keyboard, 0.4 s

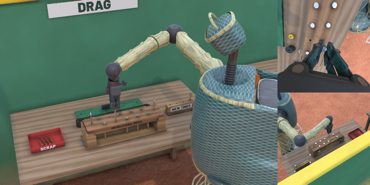R -142 1116 1740, 1 100 0, 37 -1 -93, 13. Camera 2116, 0 51 86, 100 0 0

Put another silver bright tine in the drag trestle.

> d1 f7 w1 x13
